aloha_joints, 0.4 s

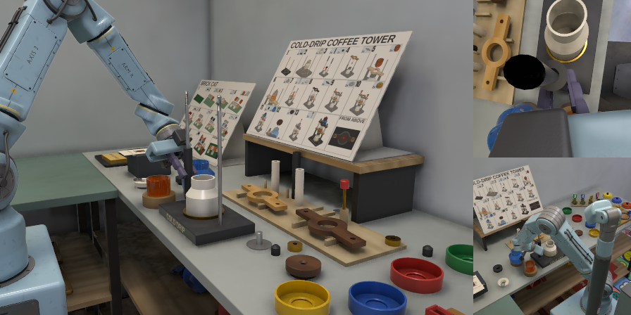R joints -44 31 -24 118 -60 57 117, 495 63 901, 21 -67 -71, -96 -29 -1, 19. Torso joints 441. Camera 115 -840 1146, 48 85 -21, 87 -49 0
[-0.774, 0.542, -0.416, 2.057, -1.055, 0.994, 2.034, 0.27, 0.441]

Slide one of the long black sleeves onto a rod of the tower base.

[-0.768, 0.562, -0.415, 2.064, -1.054, 0.961, 2.067, 0.13, 0.441]
